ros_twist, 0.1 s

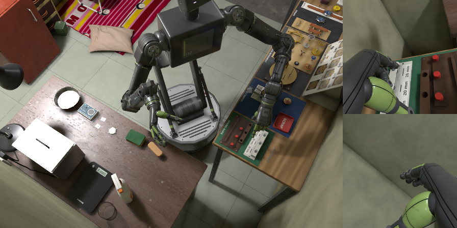R 492 -299 1216, 84 54 -7, 54 -84 6, 96, tips 15 -12 123, 21 106 124, 4 106 125, -13 107 122, -28 104 102. L 507 133 888, 3 -24 -97, -84 52 -15, 66, tips 15 8 123, 15 -101 125, 6 -44 74, -10 -40 66, -22 -39 60. Base. Camera 946 -460 2338, -42 15 -90, 40 92 -3

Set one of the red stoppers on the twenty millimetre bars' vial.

right_twist: {linear: {x: 0.000, y: 0.000, z: 0.000}, angular: {x: 0.00, y: 0.00, z: 0.00}}
right_gripper: {position: 0.096}
right_thumb: {thumb_x: 0.000, thumb_y: 0.000, thumb_z: 0.000}
right_index: {index_x: 0.000, index_y: 0.000, index_z: 0.000}
right_middle: {middle_x: 0.000, middle_y: 0.000, middle_z: 0.000}
right_ring: {ring_x: 0.000, ring_y: 0.000, ring_z: 0.000}
right_little: {little_x: 0.000, little_y: 0.000, little_z: 0.000}
left_twist: {linear: {x: -0.041, y: -0.042, z: -0.037}, angular: {x: 0.61, y: -0.27, z: -0.18}}
left_gripper: {position: 0.049}
left_thumb: {thumb_x: 0.000, thumb_y: 0.000, thumb_z: 0.000}
left_index: {index_x: 0.000, index_y: 0.013, index_z: 0.000}
left_middle: {middle_x: 0.000, middle_y: 0.000, middle_z: 0.000}
left_ring: {ring_x: 0.000, ring_y: 0.000, ring_z: 0.000}
left_little: {little_x: 0.000, little_y: 0.000, little_z: 0.000}
cmd_vel: {linear: {x: 0.000, y: 0.000}, angular: {z: 0.00}}
